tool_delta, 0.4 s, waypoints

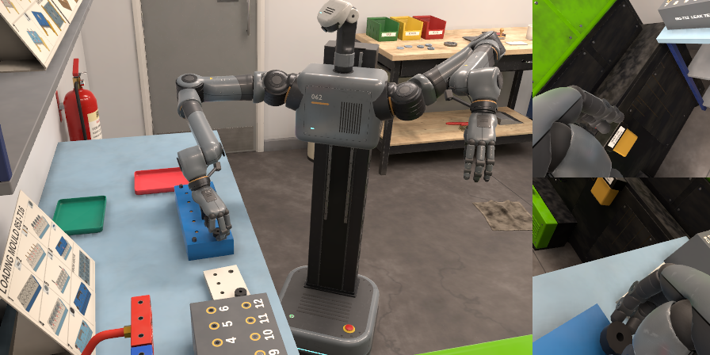R -136 850 1291, -1 100 -1, 62 0 -78, 32, tips 17 23 124, 26 71 125, 6 71 124, -13 40 66. L 536 598 1229, 0 100 1, 22 -1 97, 96, tips 17 13 122, 29 -106 123, 6 -107 125, -18 -107 121. Base. Camera 928, 0 46 89, 100 -1 0

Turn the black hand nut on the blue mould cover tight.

R500501499500500413499t500500500i500499500m500499500r500500501 L500500500 B500500500
